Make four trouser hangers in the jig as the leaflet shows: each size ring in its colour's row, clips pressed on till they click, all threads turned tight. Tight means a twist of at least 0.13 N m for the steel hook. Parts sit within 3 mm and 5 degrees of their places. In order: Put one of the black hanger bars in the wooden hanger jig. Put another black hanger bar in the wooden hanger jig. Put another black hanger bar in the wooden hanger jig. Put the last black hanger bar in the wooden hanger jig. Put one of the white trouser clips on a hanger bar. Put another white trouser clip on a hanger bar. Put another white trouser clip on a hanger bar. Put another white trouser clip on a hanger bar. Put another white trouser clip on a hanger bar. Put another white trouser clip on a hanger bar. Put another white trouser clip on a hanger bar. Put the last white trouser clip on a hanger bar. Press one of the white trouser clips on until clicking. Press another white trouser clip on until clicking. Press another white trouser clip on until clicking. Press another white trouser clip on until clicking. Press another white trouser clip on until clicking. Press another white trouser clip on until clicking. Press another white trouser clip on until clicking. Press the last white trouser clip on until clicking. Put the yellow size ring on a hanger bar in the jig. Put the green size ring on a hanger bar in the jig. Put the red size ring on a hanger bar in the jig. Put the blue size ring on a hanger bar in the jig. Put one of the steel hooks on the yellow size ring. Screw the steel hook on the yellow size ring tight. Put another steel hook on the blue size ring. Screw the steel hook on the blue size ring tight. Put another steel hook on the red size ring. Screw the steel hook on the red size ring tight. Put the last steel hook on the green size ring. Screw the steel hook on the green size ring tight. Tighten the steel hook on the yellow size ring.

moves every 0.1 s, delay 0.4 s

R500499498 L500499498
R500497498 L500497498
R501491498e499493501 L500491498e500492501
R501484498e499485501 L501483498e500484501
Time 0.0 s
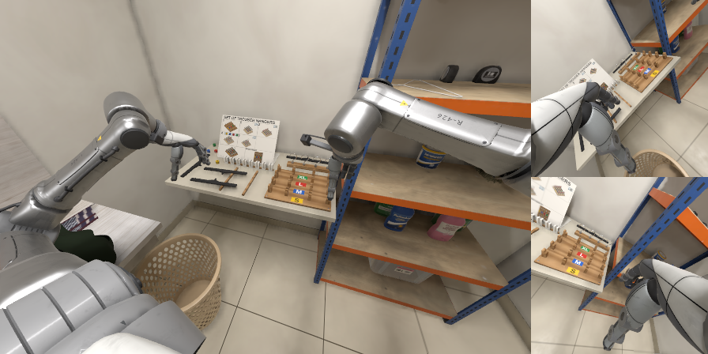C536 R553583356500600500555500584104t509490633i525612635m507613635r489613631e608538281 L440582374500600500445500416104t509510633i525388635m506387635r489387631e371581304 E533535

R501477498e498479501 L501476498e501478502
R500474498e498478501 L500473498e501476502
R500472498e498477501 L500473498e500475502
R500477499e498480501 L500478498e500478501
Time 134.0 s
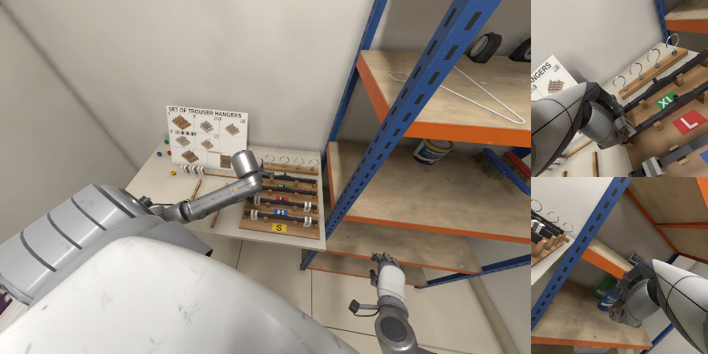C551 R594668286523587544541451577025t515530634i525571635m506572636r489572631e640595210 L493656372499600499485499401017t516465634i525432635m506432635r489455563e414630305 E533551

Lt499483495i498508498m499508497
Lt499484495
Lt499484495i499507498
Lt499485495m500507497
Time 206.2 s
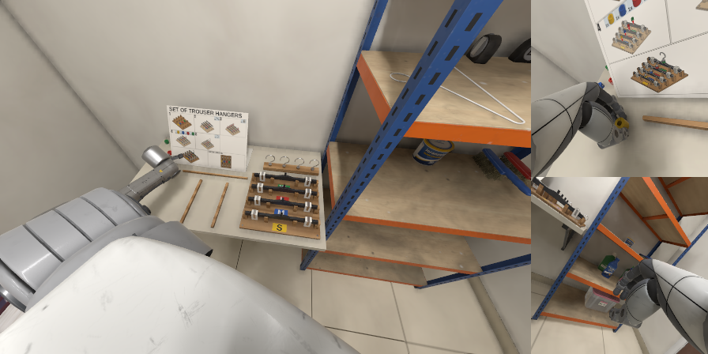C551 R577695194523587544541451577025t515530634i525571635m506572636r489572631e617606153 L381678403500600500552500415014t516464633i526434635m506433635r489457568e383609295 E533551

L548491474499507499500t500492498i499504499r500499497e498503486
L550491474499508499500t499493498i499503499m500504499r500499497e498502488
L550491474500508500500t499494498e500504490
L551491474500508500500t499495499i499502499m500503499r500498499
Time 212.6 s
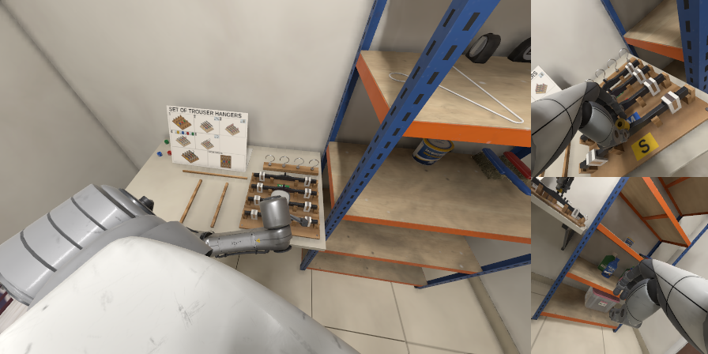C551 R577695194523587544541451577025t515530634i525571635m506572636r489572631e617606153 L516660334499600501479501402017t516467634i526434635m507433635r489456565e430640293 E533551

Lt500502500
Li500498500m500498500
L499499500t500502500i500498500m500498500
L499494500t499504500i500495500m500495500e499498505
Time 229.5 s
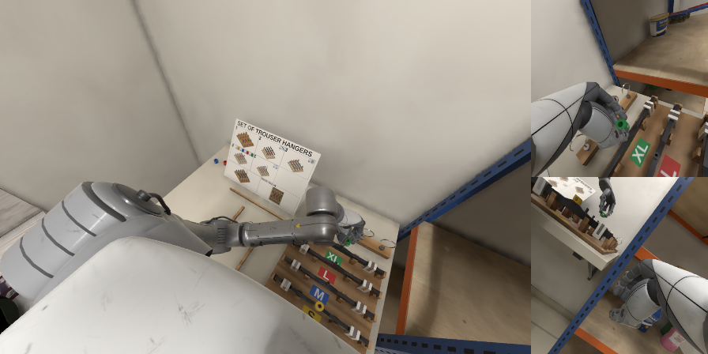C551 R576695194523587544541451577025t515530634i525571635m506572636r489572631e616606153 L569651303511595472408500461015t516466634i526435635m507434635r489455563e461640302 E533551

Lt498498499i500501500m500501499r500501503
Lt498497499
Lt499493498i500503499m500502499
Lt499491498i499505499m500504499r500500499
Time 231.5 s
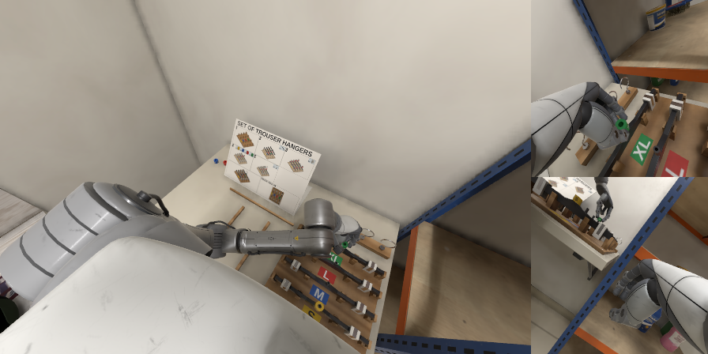C551 R576695194523587544541451577025t515530634i525571635m506572636r489572631e616606153 L569658302512598482408504462016t516467634i526435636m507434635r489454563e458642299 E533551

Lt499498500m500500501r500501503
Lt499496499m500501500
Lt499492498i499503499m500503499
L498499500t499494498r500499498
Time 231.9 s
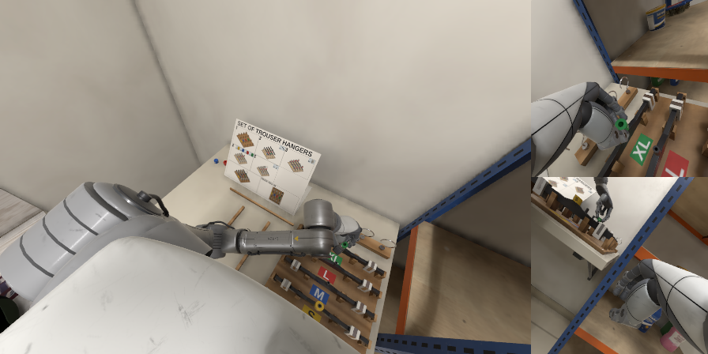C551 R576695195523587544541450577025t515530634i525571635m506572636r489572631e616606154 L569659303512598482408505462017t516467634i526436636m507434634r489455563e457642299 E533551

L499492501498500502500t499495499
L500485501495500503500t499495499
L500482501494500503500t499493498
L500485501495500502500t499495499i499502500m500502500
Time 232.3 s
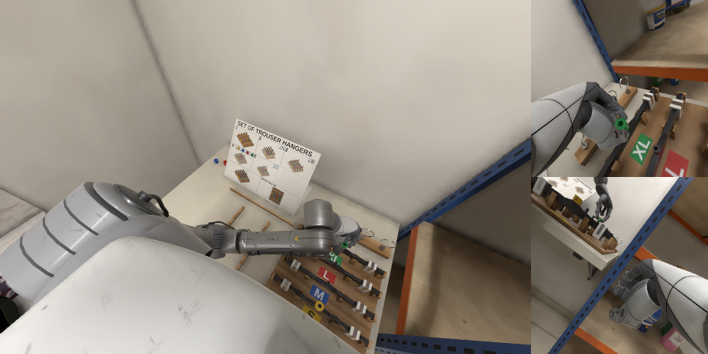C551 R576695194523587544541450577025t515530634i525571635m506572636r489572631e616606154 L569659302512598482408505462016t516467634i526435635m507434635r489455566e457642298 E533551

L499491501t499496499
Lt499497499r500501501
Lt499497499m500502499
Lt498497499
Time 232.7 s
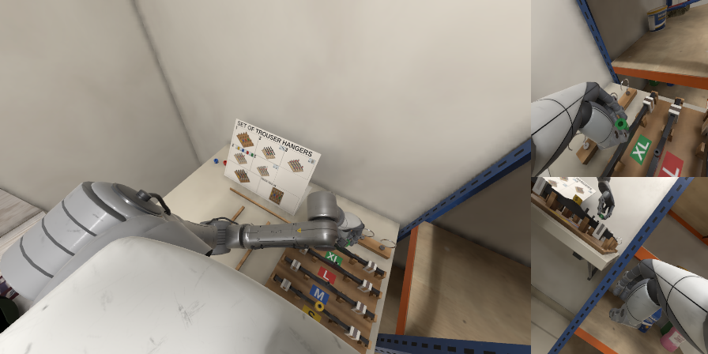C551 R576695194523587544541451577025t515530634i525571635m506572636r489572631e616606153 L569654303509597475408499462016t516467634i526435635m507434635r489455564e460640301 E533551

Lt499497499m500501499r500500501
Lt499498500i500501500r500500502
Lt499498500
Lt499496499i500502499r500501502
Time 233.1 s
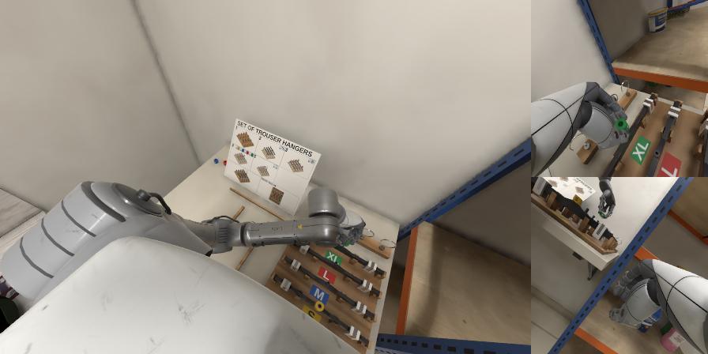C551 R576695194523587544541450577025t515530634i525571635m506572636r489572631e616606153 L569652303508596474408498462017t516468634i526435636m507434635r489455565e462640302 E533551

Lt499497499
Lt499498500r500500501
Lt499498500i500501500
Lt499495499i499502500
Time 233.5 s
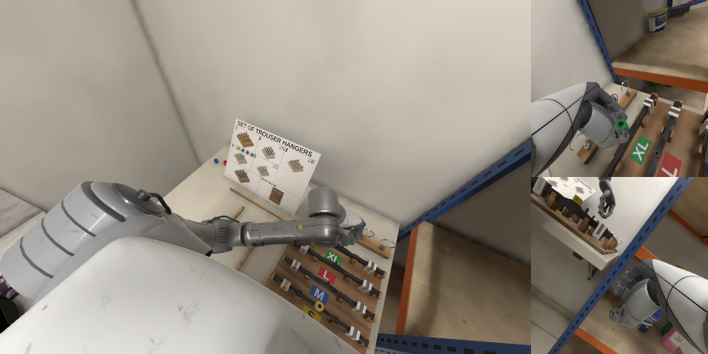C551 R576695194523587544541451577025t515530634i525571635m506572636r489572631e616606153 L569652303508596474408498462018t515468634i526435636m507434635r489456566e462640302 E533551

Lt499496499r500500499
L498500499t499497499i499501500
L498504499502499500500t499498500r500501500
L498509499503499499500t499498499m500501500r500500501
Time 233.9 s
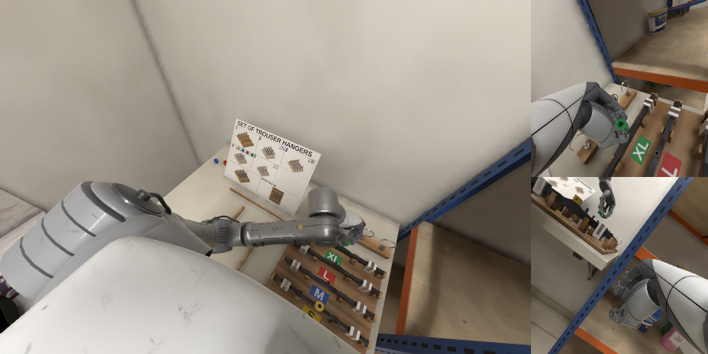C551 R576695194523587544541451577025t515530634i525571635m506572636r489572631e616606153 L569652303508596474408498462018t515468634i526435636m507434635r489456568e462640302 E533551

L499512499t499498499
L498513500t499498499r500500501
L498510500t499499500r500500501
L499506500t499499500
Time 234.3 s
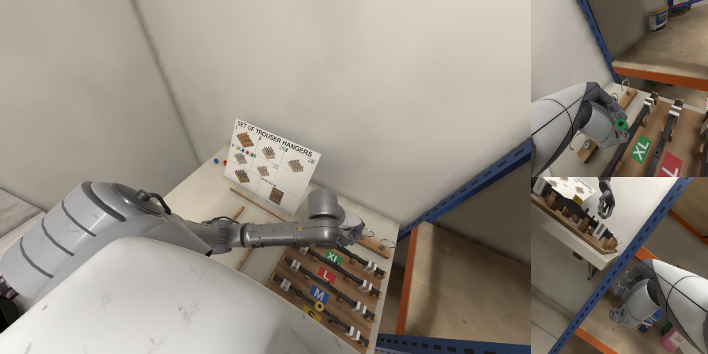C551 R576695194523587544541451577025t515530634i525571635m506572636r489572631e616606153 L569654303508597476408498461018t515468634i526435636m507434635r489456567e461640301 E533551

L499504500t499499500r500500501
L499504500t500498500
Lt500498500
hold
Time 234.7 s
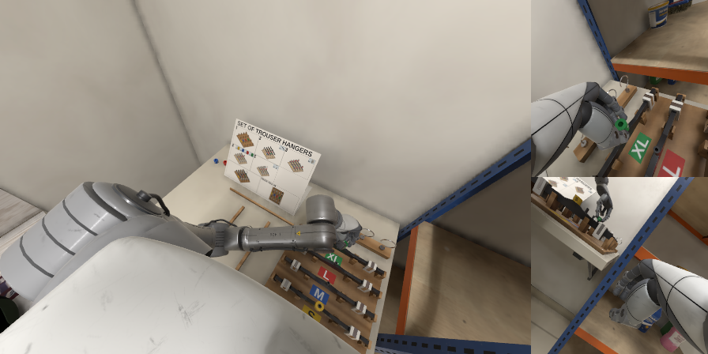C551 R576695194523587544541451577025t515530634i525571635m506572636r489572631e616606153 L569659303509597477408499461018t515468634i526435636m507434635r489456568e459641300 E533551

Lt500498499
Lt500498499
Lt500498499
Lt500498500
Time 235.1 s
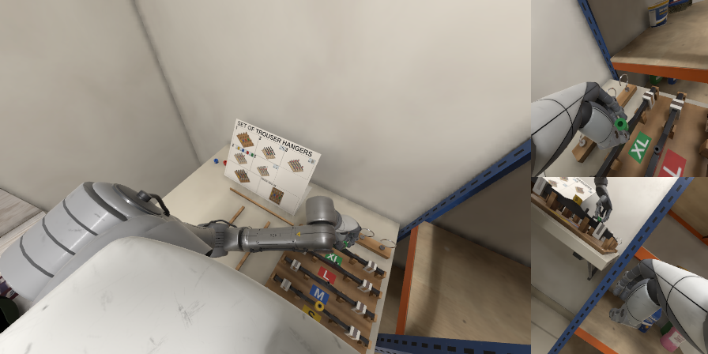C551 R576695194523587544541450577025t515530634i525571635m506572636r489572631e616606154 L569660303509597477408499461018t515469635i525435636m507434635r489456569e459641299 E533551

L499498499
L499492499499500502500t500498500
L499485500498500503500
L500483500t500498499e510494513
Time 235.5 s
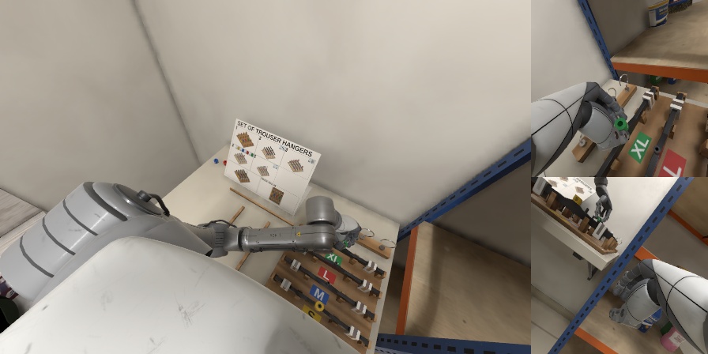C551 R576695194523587544541450577025t515530634i525571635m506572636r489572631e616606154 L569660303509597477408499461018t515469634i525435636m507434635r489456569e459641299 E533551

L500486500499500502500t500498499e507493515
L499491500t500498500e505495510
Lt500498500
Lt500498500
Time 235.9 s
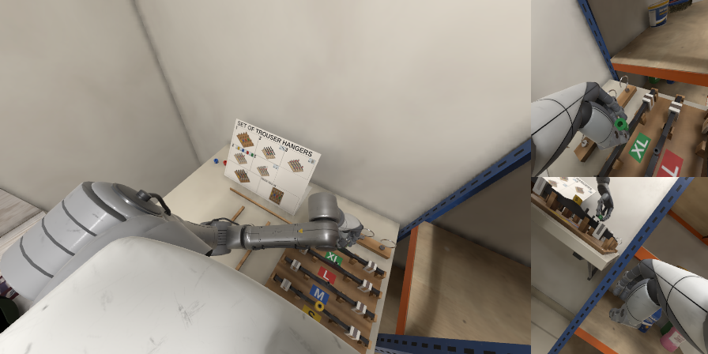C551 R576695194523587544541450577025t515530634i525571635m506572636r489572631e616606153 L569656303507597475408496461018t515469635i525435636m507434635r489456569e461641301 E533551

Lt500498499
Lt500498499
hold
Lt500498500
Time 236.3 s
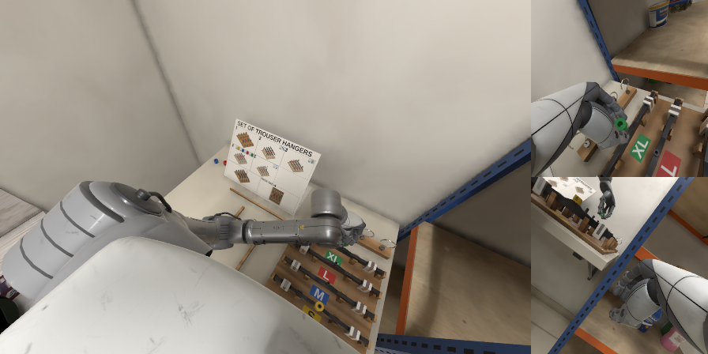C551 R576695194523587544541450577025t515530634i525571635m506572636r489572631e616607153 L569653303505597474408494461019t515469635i525435636m507434635r489456569e463639305 E533551

Lt500497500
Lt500495499i500502499r500500499
Lt500496499
Lt500497499
